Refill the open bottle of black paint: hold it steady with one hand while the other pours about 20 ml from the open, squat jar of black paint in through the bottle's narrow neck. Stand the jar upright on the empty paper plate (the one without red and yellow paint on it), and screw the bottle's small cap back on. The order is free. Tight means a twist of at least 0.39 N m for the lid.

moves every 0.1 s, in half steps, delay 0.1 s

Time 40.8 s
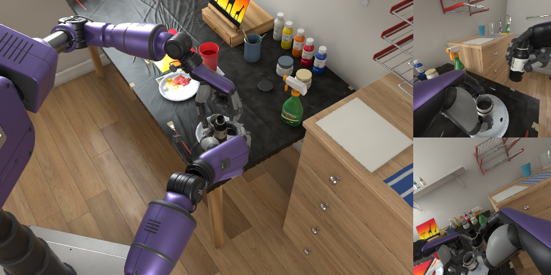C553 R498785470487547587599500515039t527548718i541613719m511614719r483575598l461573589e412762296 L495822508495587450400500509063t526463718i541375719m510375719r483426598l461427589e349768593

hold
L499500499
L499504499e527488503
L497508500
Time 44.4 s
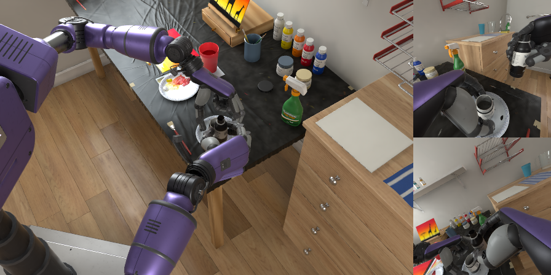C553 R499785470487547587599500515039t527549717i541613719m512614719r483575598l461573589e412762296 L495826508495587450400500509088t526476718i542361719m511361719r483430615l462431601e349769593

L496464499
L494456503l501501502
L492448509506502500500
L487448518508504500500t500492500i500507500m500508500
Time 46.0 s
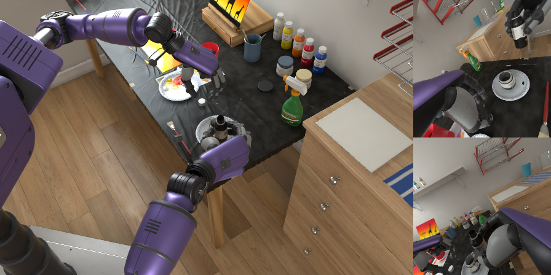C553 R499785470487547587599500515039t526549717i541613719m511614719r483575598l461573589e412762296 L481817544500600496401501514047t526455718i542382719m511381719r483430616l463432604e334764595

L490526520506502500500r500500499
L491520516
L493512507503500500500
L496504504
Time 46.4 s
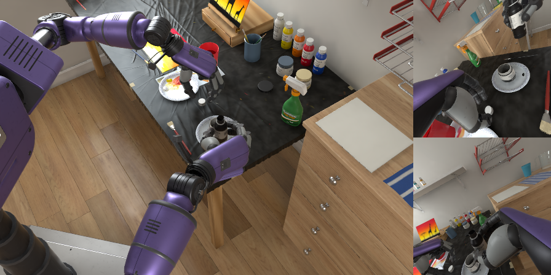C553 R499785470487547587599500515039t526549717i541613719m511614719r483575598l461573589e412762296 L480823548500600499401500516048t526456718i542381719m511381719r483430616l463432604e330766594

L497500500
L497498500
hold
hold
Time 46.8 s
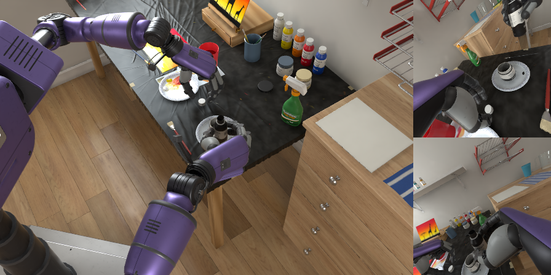C553 R499785470487547587599500515039t526549717i541613719m511614719r483575598l461573589e412762296 L480823549500600500401500515048t526456718i542381719m511381719r483430616l463432604e330766594

hold
hold
L499500499
L499504499
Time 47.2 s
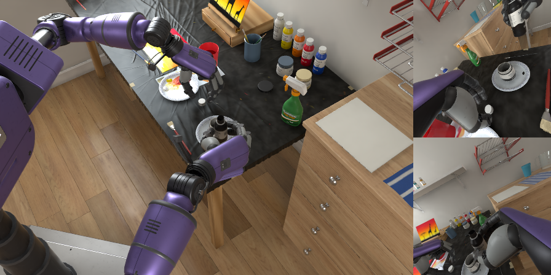C553 R499785470487547587599500515039t526549717i541613719m511614719r483575598l461573589e412762296 L480823549500600500401500515048t526456718i542381719m511381719r483430616l463432604e330766594

L497508497
L497508497
L497508497
L499508499
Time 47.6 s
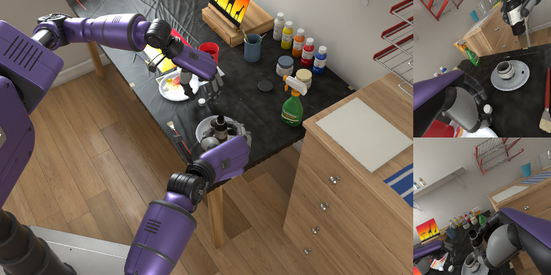C553 R499785470487547587599500515039t526549717i541613719m511614719r483575598l461573589e412762296 L480825548500600500401500515048t526456718i542381719m511381719r483430616l463432604e330766594

L499510499
L497510500
L497508500
L497508500
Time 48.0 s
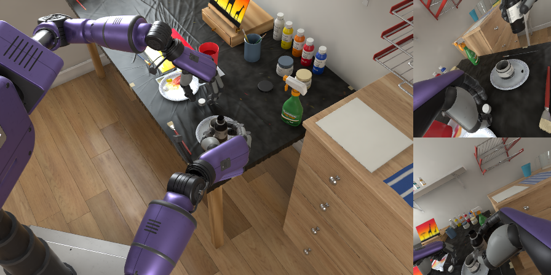C553 R499785470487547587599500515039t526549717i541613719m511614719r483575598l461573589e412762296 L480828548500600500401500516048t526456718i542381719m511381719r483430616l463432604e330766594

L497508500
L497508500
L497506500
L497506500
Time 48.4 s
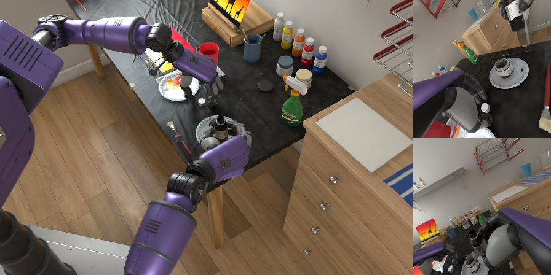C553 R499785470487547587599500515039t526549717i541613719m511614719r483575598l461573589e412762296 L480830548500600500401500516048t526456718i542381719m511381719r483430616l463432604e329767594

R497496500 L497498500
R497498500
hold
hold
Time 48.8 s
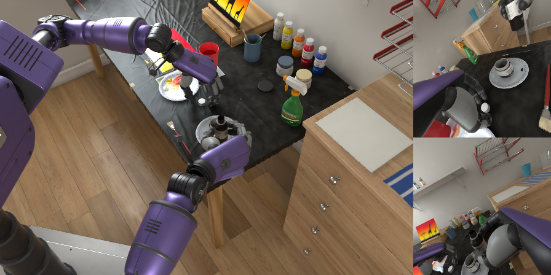C553 R499785470487547587599500515039t526549717i541613719m511614719r483575598l461573589e412762296 L480830548500600500401500516048t526455717i542381719m511381719r483430615l463432604e329767594

hold
hold
Lt500496500i500504500m500504500
Lt500495500i500505500
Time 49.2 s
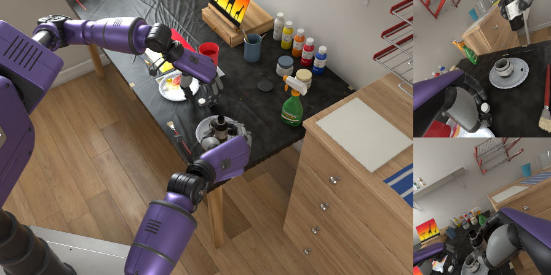C553 R499785470487547587599500515039t526549717i541613719m511614719r483575598l461573589e412762296 L480830548500600500401500515048t526455718i542381719m511381719r483430615l463432604e329767593

L499496499i500505500m500504500
Lt500496500i500505500m500504500
Lt500496500i500505500m500504500
Lt500496500i500505500m500504500
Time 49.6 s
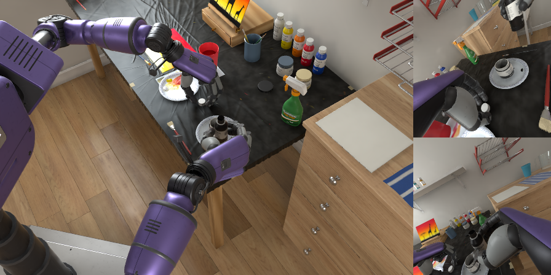C553 R499785470487547587599500515039t526549717i541613719m511614719r483575598l461573589e412762296 L480829548500600500401500515036t527450718i542388719m511387719r483430615l463432604e329767593

Lt500496500i500505500m500504500
Lt500496500i500505500m500504500
Rt503523494 Lt500496500i500505500m500504500
Lt499496500i500505500m500504500
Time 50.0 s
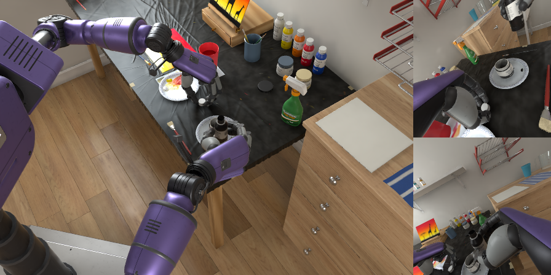C553 R499785470487547587599500515039t526549717i541613719m511614719r483575598l461573589e412762296 L480829548500600500401500515025t527445718i542394720m511392719r483430615l463432604e329767593

Lt500501500i499500500m500504500
Lt500499500i500502500m501500500
Lt501493498i499504499m500501499r500500498l500500499
Lt501486497i499507498m500503498r500500495l500500495
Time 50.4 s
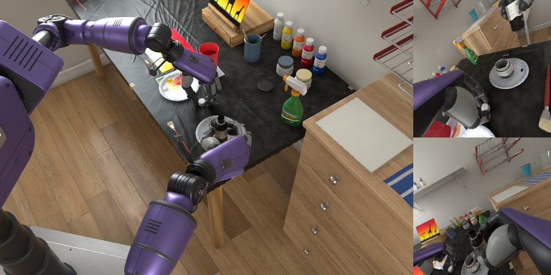C553 R499785470487547587599500515039t526549717i541613719m511614719r483575598l461573589e412762296 L480829548500600500401500515023t526445718i542396720m511394719r483430615l463432604e329767593

Lm499504498r500500495l501499495
Li499507498m500505498r500500495l502499496
Lt501489497r500499495l501499496
Lr500499495l501499496
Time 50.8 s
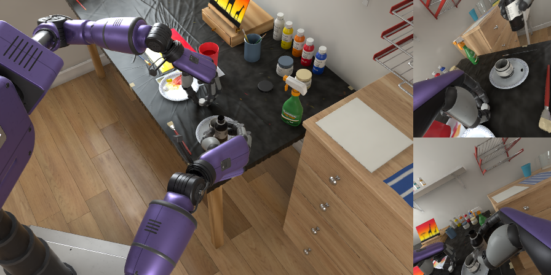C553 R499785470487547587599500515039t526549717i541613719m511614719r483575598l461573589e412762296 L480829548500600500401500515020t526442718i542397720m511395719r483430609l464431598e329767593

Lt501488497r500499495l500499496
Lr499499495l500499496
Lr499499495l500499496
Lr499499496l500499496
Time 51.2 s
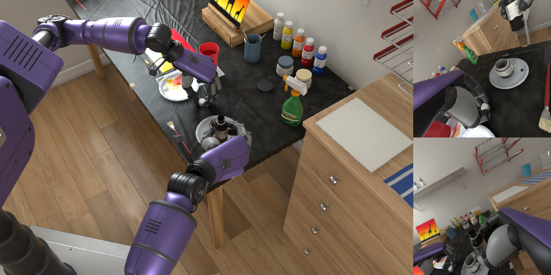C553 R499785470487547587599500515039t526549717i541613719m511614719r483575598l461573589e412762296 L480829548500600500401500515020t526442718i542397720m511395719r483429603l463429593e329767593

Lr500498497l500499497
hold
Lr499497499l500499499
hold
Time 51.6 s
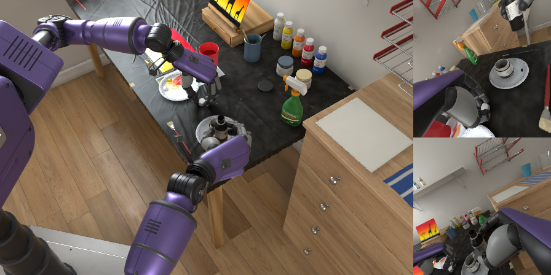C553 R499785470487547587599500515039t526549717i541613719m511614719r483575598l461573589e412762296 L480829548500600500401500515020t526442718i542397720m511395719r483427599l462428589e329767593

L497494500r499497499
L497486500
L497474497
L498466493
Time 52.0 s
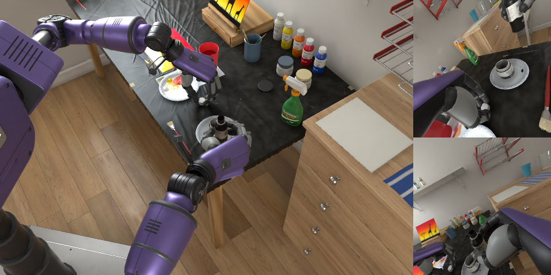C553 R499785470487547587599500515039t526549717i541613719m511614719r483575598l461573589e412762296 L480828548500600500401500515020t526442718i542397720m511395719r482425598l461427589e329767593

L501454482501500501500
L501444469t502486496i498508497m499506498r500500499
L501438455t502485496i498509497m499507498
L500436441
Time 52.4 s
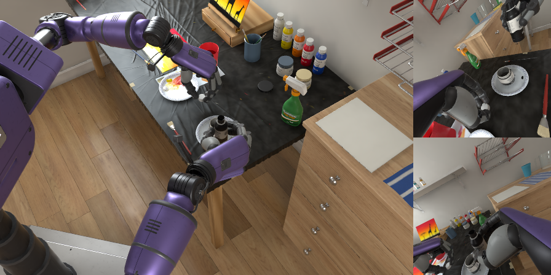C553 R499785470487547587599500515039t526549717i541613719m511614719r483575598l461573589e412762296 L480817544501600500401501515020t526442718i542397720m511395719r482425598l461427589e332766594

L502434426500500500500e582442523
L504434415e593428525
L504436409499500501500e602416525
L503436411
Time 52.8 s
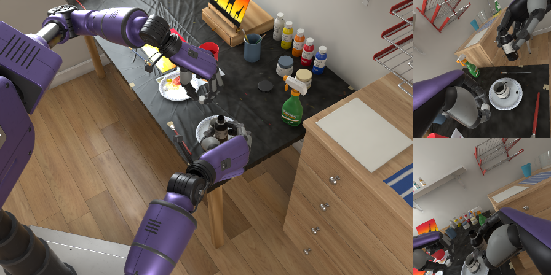C553 R499785470487547587599500515039t526549717i541613719m511614719r483575598l461573589e412762296 L481804528501600501401501514020t526442718i542397720m510395719r482425598l461427589e342759597

L503436411
L503436411
L503436416
L505438423497502500500
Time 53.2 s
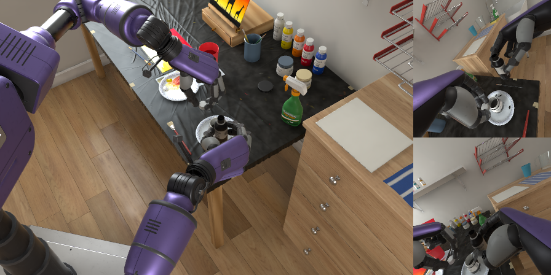C553 R499785470487547587599500515039t526549717i541613719m511614719r483575598l461573589e412762296 L482791508500600502401500513020t526442718i542397720m510395719r482425598l461427589e360742601

L506436430
L510432436496500499500
L515424438e574342472
L518418441e573356461
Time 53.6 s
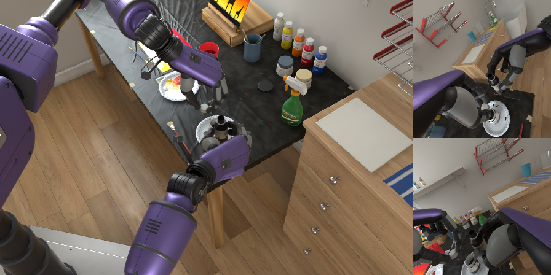C553 R499785470487547587599500515039t526549717i541613719m511614719r483575598l461573589e412762296 L485777494500600502401499513020t526442718i542397720m510395719r482425598l461427589e377713600

L523420445
L526428451
L526444456
L526460459
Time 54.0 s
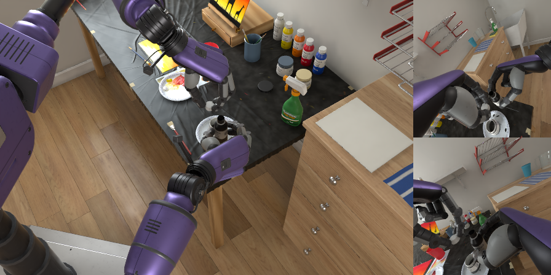C553 R499785470487547587599500515039t526549717i541613719m511614719r483575598l461573589e412761296 L490762482499600502401499513020t526442718i542397720m510395719r482425598l461427589e388688593

L522476464
L521490468497500497500
L516502474
L513508480
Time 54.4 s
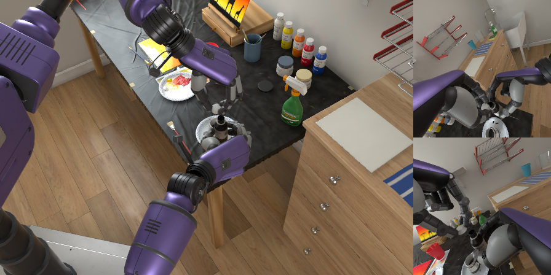C553 R499785470487547587599500515039t526549717i541613719m511614719r483575598l461573589e412761296 L495758474499600502401498513020t526442718i542397720m510395719r482425598l461427589e395674586

L508506485
L504502493
L500500497
hold
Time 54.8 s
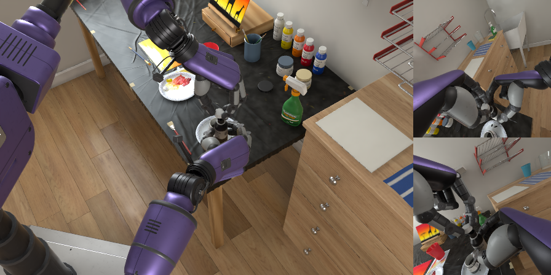C553 R499785470487547587599500515039t526549717i541613719m511614719r483575598l461573589e412762296 L497759471499600501401499513020t526442718i542397720m510395719r482425598l461427589e398671582

hold
hold
L497498500
hold
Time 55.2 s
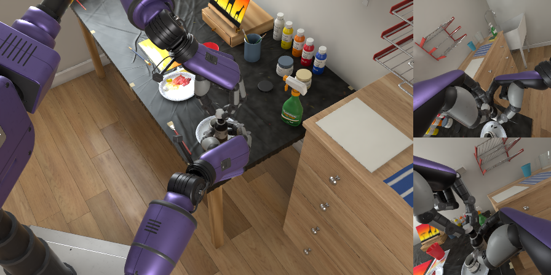C553 R499785470487547587599500515039t526549717i541613719m511614719r483575598l461573589e412761296 L497760471500600500401500513020t526442718i542397720m510395719r482425598l461427589e398672583

hold
hold
hold
L499500501
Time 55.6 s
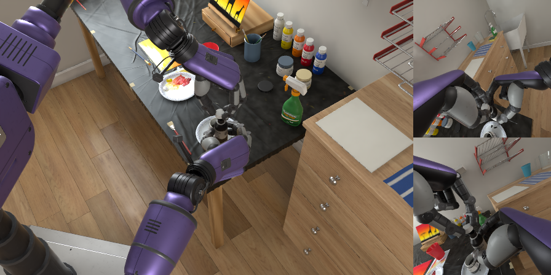C553 R499785470487547587599500515039t526549717i541613719m511614719r483575598l461573589e412761296 L498760471500600500401500513020t526442718i542397720m510395719r482425598l461427589e398672583

L500504503
L500506503
L500506503
L500504503
